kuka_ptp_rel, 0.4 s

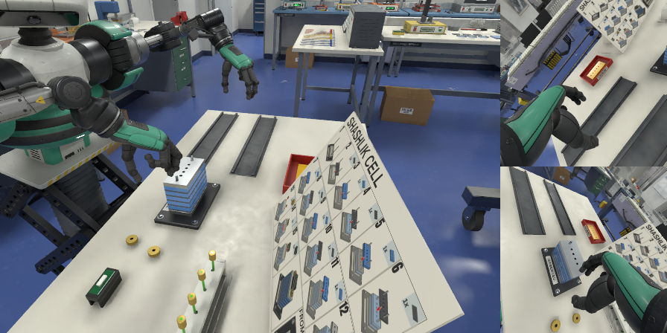R joints 113 67 -95 134 87 -58 21, 399 -101 142, 0 -1 -100, 65 76 -1, 49, tips 15 15 124, 24 79 125, 7 79 125, -10 41 66, -22 39 60. L joints 107 98 -80 131 88 -70 23, 415 321 182, 0 -1 -100, -98 21 0, 77, tips 15 -1 124, 24 -93 125, 7 -93 126, -10 -40 66, -22 -39 59. Torso joints 230. Base. Camera 777 -516 496, -30 78 -54, 93 36 0

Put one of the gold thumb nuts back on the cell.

R: PTP_REL {A1 -3.84, A2 5.24, A3 1.86, A4 -3.59, A5 15.22, A6 -0.26, A7 -30.04}
L: GRIP(77.0)
